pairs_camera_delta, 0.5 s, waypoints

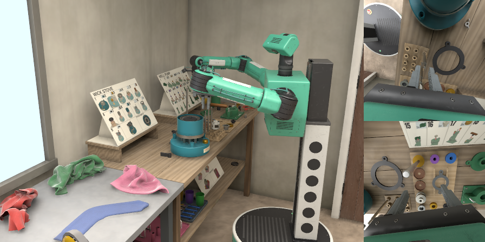R 95 -180 2488, 0 95 30, 30 -28 91, 79. L 140 -83 2239, -1 96 29, -93 -11 35, 20. Base. Camera 1570, 0 -95 -30

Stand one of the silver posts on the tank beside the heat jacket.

R: position x=+0 y=+0 z=+1 | L: position x=-1 y=+32 z=+10 rotation rx=+0.5 ry=+0.0 rz=+0.0 | base forward=+0 left=+0 turn_left=+0.0
